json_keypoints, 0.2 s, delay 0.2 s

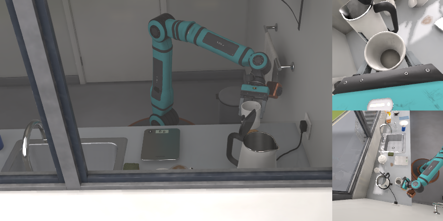R 726 -75 189, 34 -66 -67, -91 -41 -6, 77. Camera 1560 -1226 1216, -63 52 -58, 67 74 -6
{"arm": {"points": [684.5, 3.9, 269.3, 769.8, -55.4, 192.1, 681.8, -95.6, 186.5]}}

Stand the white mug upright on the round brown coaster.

{"arm": {"points": [615.9, 46.1, 180.2, 711.3, 12.9, 102.0, 649.7, -48.8, 101.7]}}
